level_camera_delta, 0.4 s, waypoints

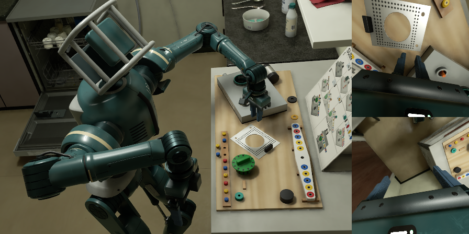R -88 897 671, 0 100 0, 37 0 93, 110. L 174 1153 1257, 0 100 1, -55 -1 84, 24. Base. Camera 1236, -9 66 74, 99 13 0

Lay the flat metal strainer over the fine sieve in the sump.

R500500500 L530526375500490500500 B500500500
